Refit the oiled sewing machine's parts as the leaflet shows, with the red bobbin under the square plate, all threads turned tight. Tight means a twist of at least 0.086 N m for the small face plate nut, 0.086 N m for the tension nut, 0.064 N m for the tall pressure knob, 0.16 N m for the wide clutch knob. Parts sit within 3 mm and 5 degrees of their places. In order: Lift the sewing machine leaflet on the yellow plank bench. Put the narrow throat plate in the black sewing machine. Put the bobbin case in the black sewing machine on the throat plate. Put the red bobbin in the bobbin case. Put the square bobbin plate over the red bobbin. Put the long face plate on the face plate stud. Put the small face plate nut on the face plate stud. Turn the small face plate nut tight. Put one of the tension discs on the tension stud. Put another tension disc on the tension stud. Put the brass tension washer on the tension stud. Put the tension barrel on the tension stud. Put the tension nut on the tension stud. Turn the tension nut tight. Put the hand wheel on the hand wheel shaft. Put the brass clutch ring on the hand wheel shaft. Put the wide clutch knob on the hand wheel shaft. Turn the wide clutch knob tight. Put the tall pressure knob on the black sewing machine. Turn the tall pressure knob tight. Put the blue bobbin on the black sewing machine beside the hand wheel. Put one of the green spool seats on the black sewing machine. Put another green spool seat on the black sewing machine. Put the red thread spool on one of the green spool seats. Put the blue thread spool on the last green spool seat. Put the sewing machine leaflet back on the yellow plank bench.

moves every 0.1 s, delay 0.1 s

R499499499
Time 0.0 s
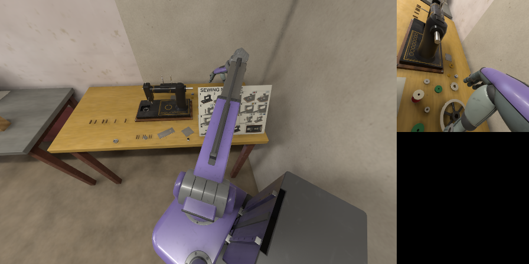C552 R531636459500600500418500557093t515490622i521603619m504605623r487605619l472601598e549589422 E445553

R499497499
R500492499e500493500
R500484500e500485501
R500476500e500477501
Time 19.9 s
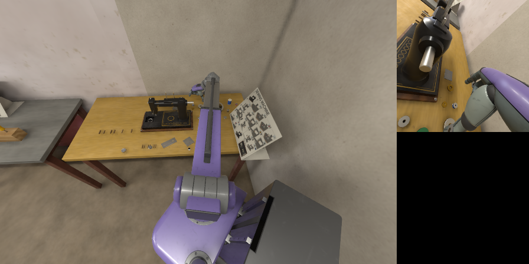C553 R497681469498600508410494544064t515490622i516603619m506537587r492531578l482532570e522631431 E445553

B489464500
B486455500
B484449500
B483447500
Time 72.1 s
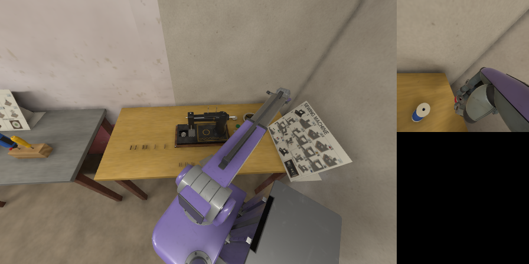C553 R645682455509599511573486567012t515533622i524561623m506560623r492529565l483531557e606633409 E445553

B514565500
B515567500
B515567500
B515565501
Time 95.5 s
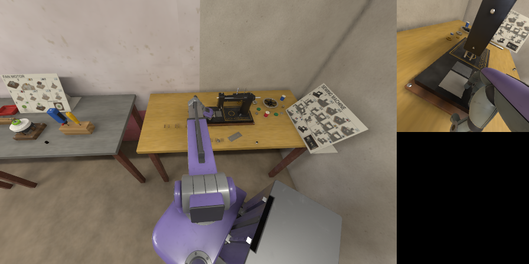C553 R519707443492596526600507506036t515510615i515586616m507536586r492531578l482532570e497652400 E445553

R500493497
hold
hold
R499499500
hold
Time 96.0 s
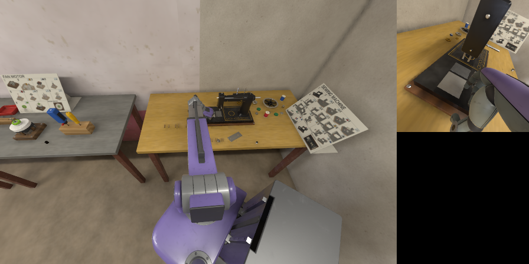C553 R519705442492596526600507506037t515510615i515586616m507537587r492531578l482532570e497650399 E445553

hold
R496492498499499500500
R493487494499496500500
R504487482497485500500
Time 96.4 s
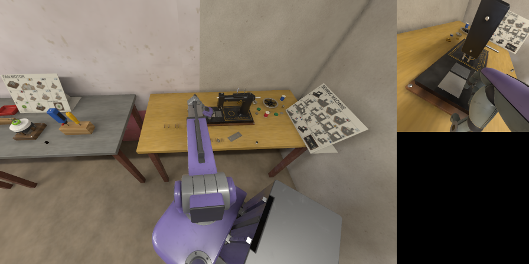C553 R517704442492596525600507507037t515510615i515586616m507537587r492531578l482532570e497649399 E445553

R520493469494473501500
R532496461493465501500
R534498461493463500500
R536499466493462499500
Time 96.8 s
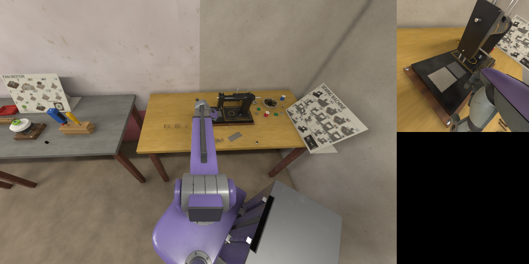C553 R525701430484598513590509542037t515509615i515586616m507537587r492531578l482532570e506645386 E445553

R536501472493462499500
R537503478495461499500
R536504480496461499500
R536505481499461498500
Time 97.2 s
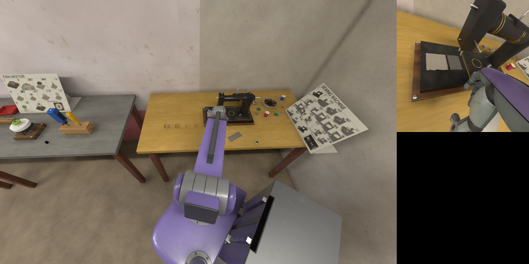C553 R539702418482598496558514580037t515509615i515586616m507537587r492531578l482532570e526643373 E445553

R535505480501460498500
R534506479503460497500
R533507479504461497500
R532507479505462496500
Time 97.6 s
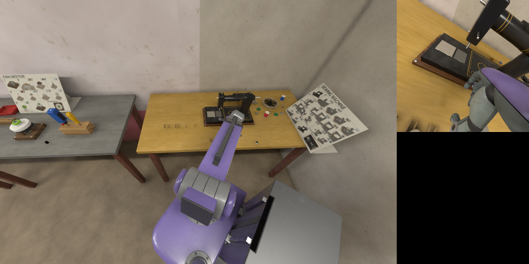C553 R553704410489599490510511599037t515509615i515586616m507537587r492531578l482532570e547645366 E445553

R532507479506462496500
R529509480507463496500
R525513483508468497500
R517518489506478498500
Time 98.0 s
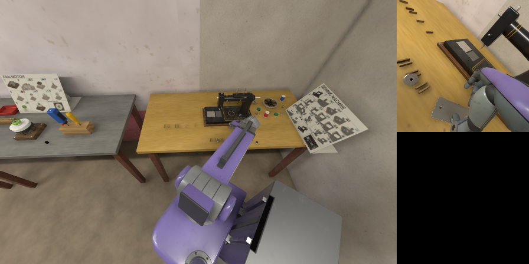C553 R565708402498600496461503592037t515509615i515586616m507537587r492531578l482532570e564649361 E445553

R508520495503490498500
R502514499
R499506500500499499500
hold
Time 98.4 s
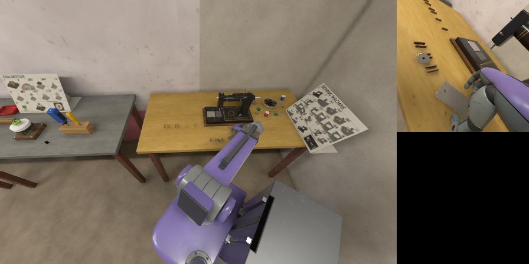C553 R569714401500600500448500586037t515509615i515586616m507537587r492531578l482532570e572656360 E445553

hold
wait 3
R498499500
hold
hold
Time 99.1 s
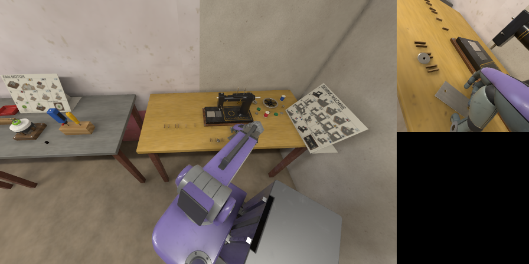C553 R569714401500600500448500585037t515509615i515586616m507537587r492531578l482532570e571656360 E445553

hold
R500506500500500501500t500501497i500499497
R500512500t501505493i501495493
R500515500i501495493
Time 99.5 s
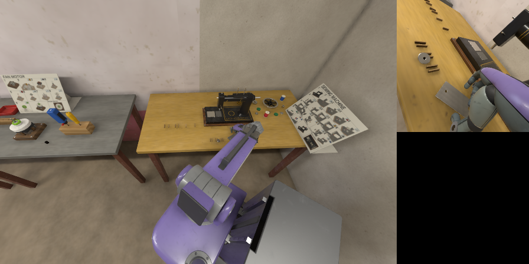C553 R569716401500600500448500585035t515510613i515585614m507537587r492531578l482532570e571656360 E445553

R500513500t501505495i501495493
R500507500t501505497i501496495
Rt500505500i501495499m500499499r500500499l501500500
Rt501512498i502489496m500498496r500499496l501499497
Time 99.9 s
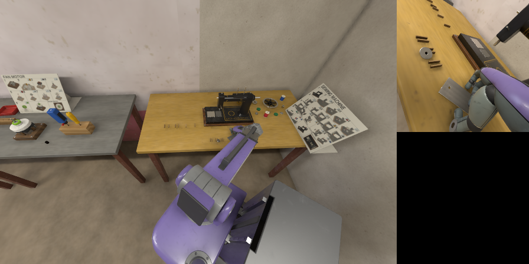C553 R569719401500600500448500585025t516517606i516578605m507537587r492531578l482532570e572660361 E445553

Rt500501500i500500499m499500500r499500500l500500501
Ri499503500m500501501l500501501
Rt501500500i500498501r500501501
Rt501503499i501492499m500499498r500500497l501500498
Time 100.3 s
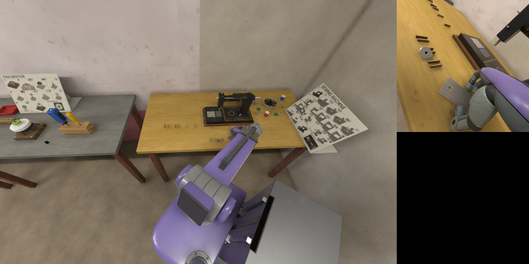C553 R569720401500600500448500585020t516521606i517576605m506536586r491531578l481532570e572660361 E445553

Rt501504499m500498496r500499496l501499496
Rm500498496r500499496
Rt501505499i501495499m500499496r500499496l501499497
Rt501506499i501494499m500499496r500499496l501500497
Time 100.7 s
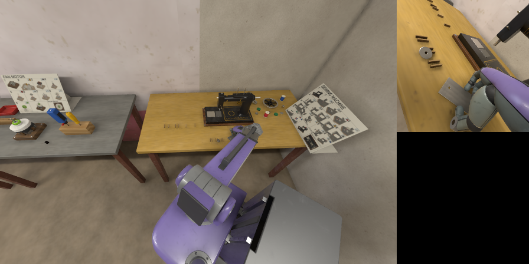C553 R569720401499600500448500585017t516521605i517572605m506534582r491530574l482531566e572660361 E445553

R499500500t501507498i501493498m500499496r500499496
R499498500i501492498m500499496r500499496l501500498
R499495500t500508497i501491497r500500496l501500498
R500492500t500509497i501490497m500500497l501500498
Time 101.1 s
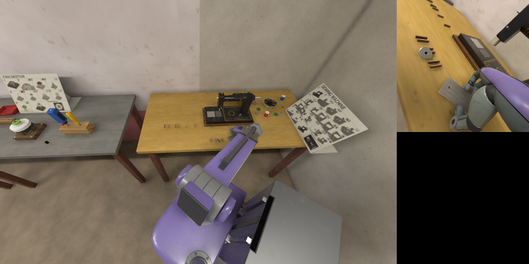C553 R569719401499600500448500585016t517521606i517572605m507533577r492529570l482531563e572660361 E445553

R500489500
R499488499t500510497i502488496m500500497r500500496l501500498
R499487499t500511496i502487495m500499497
R499489500
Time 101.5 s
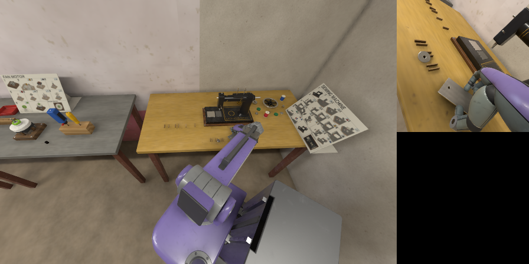C553 R569715401500600500448500585016t517521606i517572606m507533574r492529567l483531560e572657360 E445553

R499492500t500512496m500499497r500500496l501500498
R499496500t499511496i502488495
Rt499510496i502489495
Rt500509497i502490496
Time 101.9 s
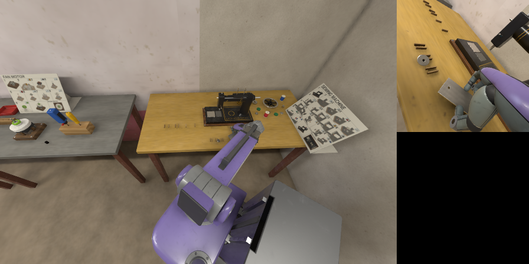C553 R569713401500600500448500585016t517521606i517572606m507532571r492529564l483531557e572655360 E445553

Rt500508497m500500499
R499498500
R498489501t500509497i502489495
R495478503499501498500t500510497
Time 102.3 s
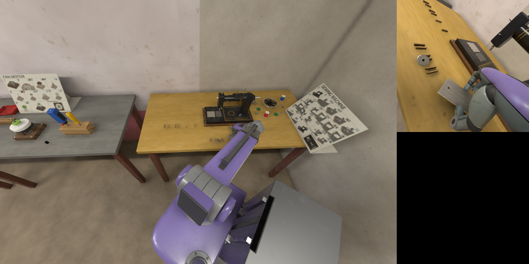C553 R569713401500600500448500585016t517521606i517572606m507532570r492529564l483531557e572655360 E445553

R482468510496503491500
R467463519493506483500i501488495
R454462527492508476500t500511496
R450464530494508472500
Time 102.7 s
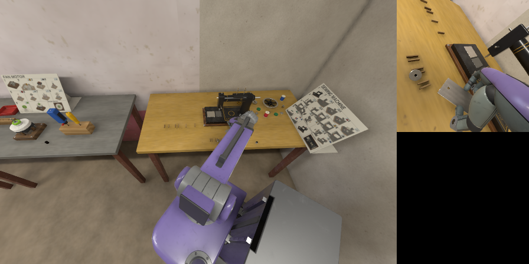C553 R561700406514599493454513588016t517521606i517572606m507532570r492529564l483531557e561643364 E445553

R448467531498507468500
R449470531502506465500
R453475531507505464500
R457479531511503464500
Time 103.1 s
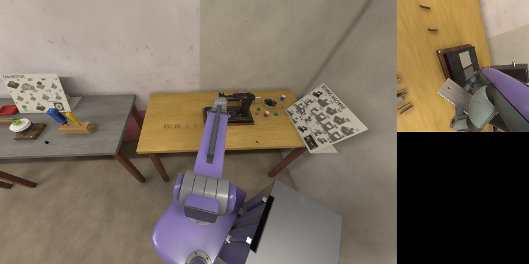C553 R543687417554583488473532591016t517521606i517572606m507532570r492529564l483531557e527632374 E445553

R462484532515500464500
R467488536517499465500
R474492541518498465500
R481495545518499466500
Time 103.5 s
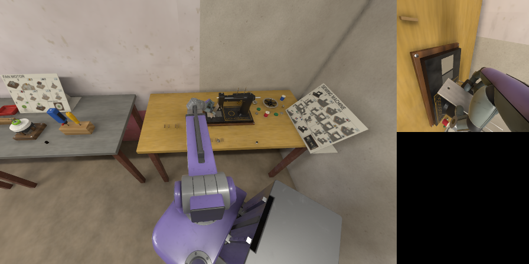C553 R529680432587550500487522597016t517521606i517572606m507532570r492529564l483531557e497639380 E445553

R490497544518499468500
R498498541516499472500
R510499527511499482500
R518499514505499491500
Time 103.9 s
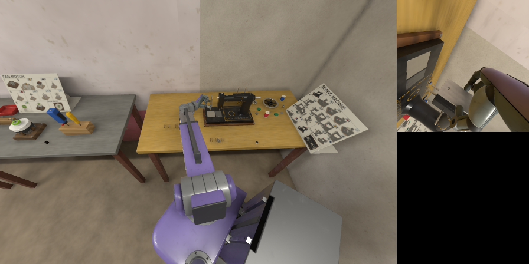C553 R526677449599511508491504600016t517521606i517572606m507532570r492529564l483531557e484657392 E445553

R516499503
R508499499
hold
hold
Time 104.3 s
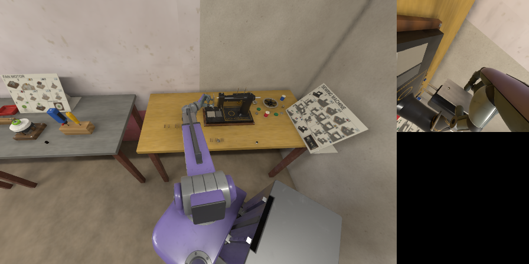C553 R530677451599506509491502600016t517521606i517572606m507532570r492529564l483531557e487661395 E445553

hold
R500499500
hold
R501499500
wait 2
R500499499
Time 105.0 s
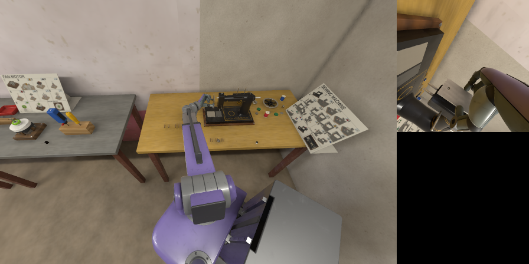C553 R531677451599506509491502600016t517521606i517572606m507532570r492529564l483531557e488661395 E445553

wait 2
R506498500501501501500
R512497501502503501500
R513498501
R509499500
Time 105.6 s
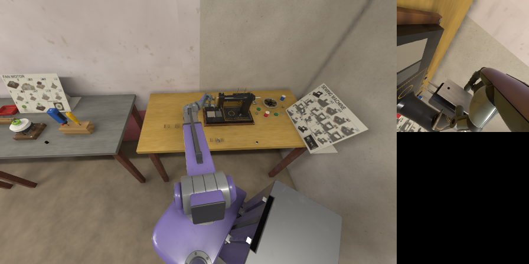C553 R534677451600507507493501600016t517521606i517572606m507532570r492529564l483531557e489661396 E445553

R505499499
Rt499511496i503487494
hold
hold
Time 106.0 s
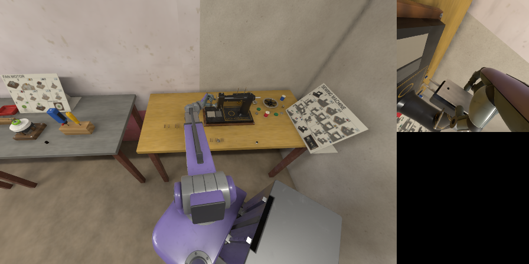C553 R536677451600507507493500600016t517521606i518572606m507532570r492529564l483531557e491661396 E445553

R505499500
R510499500
R509499500
Ri501487494
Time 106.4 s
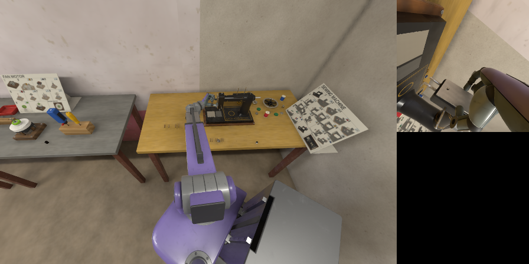C553 R538677451600507507493500600016t517521606i518572606m507532570r492529564l483531557e493661397 E445553

hold
hold
Rt500506498i501493497r500500499
Rt500501500i501500500r500500499l500500499
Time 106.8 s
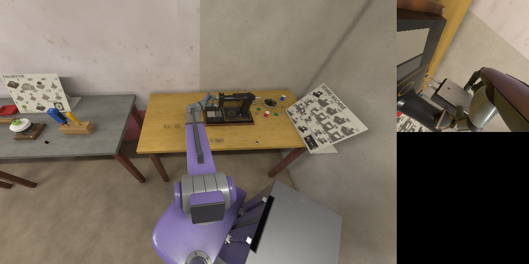C553 R538677451600507507493500600016t517521606i518572605m507532570r492529564l483531557e493661396 E445553

Rt500499500i501501500r499500500l499500500
Ri500501500r499500500l500500501
Rt500498501i500502500r500500501l501500501
Rt499496502i498506500m500501508r500500505l501500505
Rt498493502i498507501m500501511r500499506l501499507
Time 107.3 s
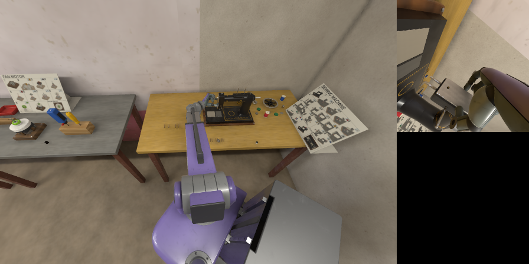C553 R538677451600507507493500600017t517520606i518573605m507532570r492529565l482531557e493661397 E445553

Rt498493502m500502511r499501508l500500506
Rt499497500m500503509r499502506
R494500499t501501499r500502505l500501503
R484500499t501502499m500502504r500502504l500502507
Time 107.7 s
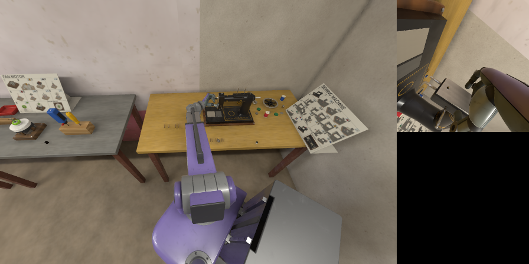C553 R538677451600507507493500600028t515513608i516580606m507534583r491530573l482530564e493661397 E445553

R480496488494500504500r500501503
R486490469484501509500
R499484452476502514500
R513481444472504515500
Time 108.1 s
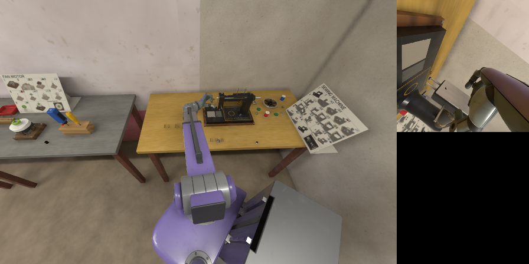C553 R532676446599513505493509599027t516515607i516580606m507536587r491531578l482532570e489655392 E445553

R527482444471506515500
R539486448471508514500
R548492455474509512500
R555498462477510510500
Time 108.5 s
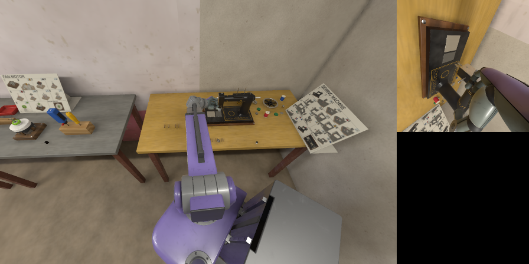C553 R541670424595531490494544589027t516515607i516580606m507536587r491531578l482532570e499635381 E445553

R559503467480510508500
R562507471482511507500
R563510473483511506500
R563512474484511505500
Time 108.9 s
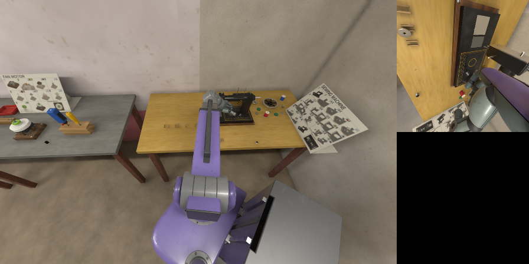C553 R563671410588537469498567574027t516515607i516580606m507536587r491531578l482532570e519629382 E445553

R563513475484511505500
R563513475484510506500
R562513475485509507500
R560513475486508507500
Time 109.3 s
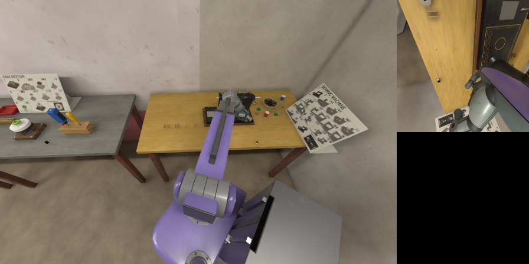C553 R587676399579535450501582558027t516515607i516580606m507536587r491531578l482532570e542631387 E445553

R553511479488507506500
R541508484490505504500
R525505489494504503500
R511502495497502501500
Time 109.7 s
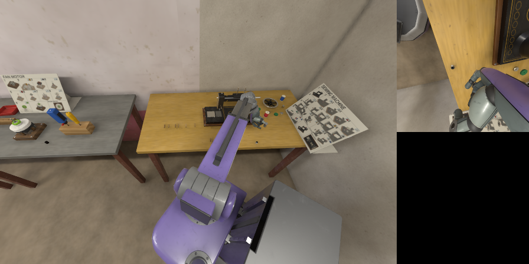C553 R608680391571532437498590543027t516515607i516580606m507536587r491531578l482532570e564635390 E445553

hold
hold
R499499499
hold
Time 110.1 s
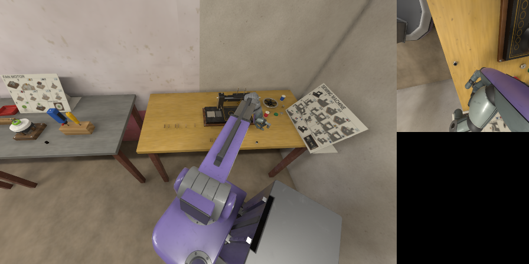C553 R610681389570531435498591541027t516515607i516580606m507536587r491531578l482532570e567636391 E445553

hold
hold
hold
R498499499
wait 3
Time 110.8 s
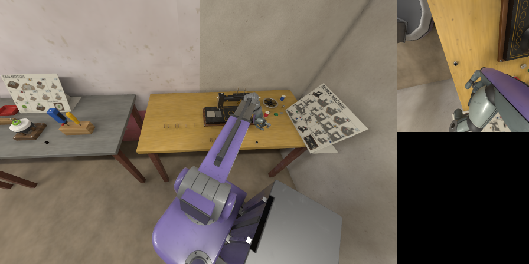C553 R610681389570531435498591541027t516515607i516580606m507536587r491531578l482532570e567636391 E445553

hold
B499494500
B498484500
B497473500
B496462500
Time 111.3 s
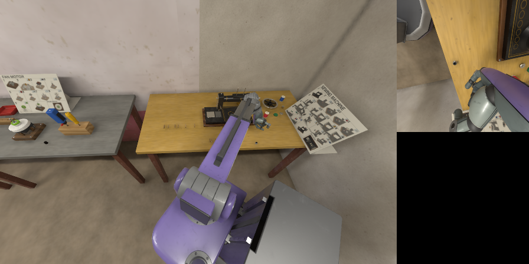C553 R611680390570531435498591541027t516515607i516580606m507536587r491531578l482532570e568636392 E445553

B496453499
B495446499
B494441500
B493437500
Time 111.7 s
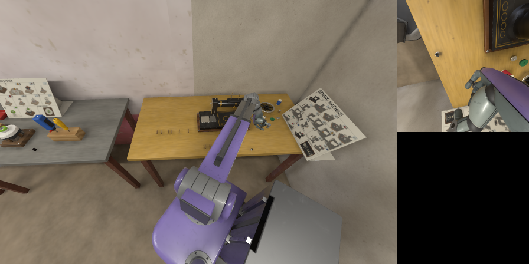C553 R608679394570531436498591541027t516515607i516580606m507536587r491531578l482532570e565634395 E445553

B493437499
B493437499
B494440500
R499500500 B495446500
